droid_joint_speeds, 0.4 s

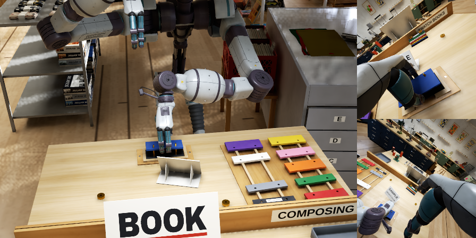R joints 118 57 -52 114 -101 107 -129, 621 -269 497, 0 0 -100, 100 0 0, 119, tips 21 -14 152, 30 130 154, 6 130 155. L joints 85 10 -74 100 28 -96 74, 684 -195 59, 0 -1 -100, -100 5 0, 55, tips 22 -19 153, 30 -94 155, 6 -95 155. Torso joints 487. Base. Camera 2137 -360 1022, -85 14 -50, 17 99 -2

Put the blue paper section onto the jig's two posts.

[0.00, 0.00, 0.00, 0.00, 0.00, 0.00, 0.00, 0.00, 0.000, 0.000, 0.000, 0.000, 0.000, 0.000, 0.000, 0.000, 0.000, -0.01, 0.00, -0.01, 0.00, -0.01, 0.01, 0.00, 0.66, -0.003, 0.002, 0.000, 0.000, 0.000, 0.000, 0.000, 0.000, 0.000, 0.000, 0.000, 0.000, 0.000]
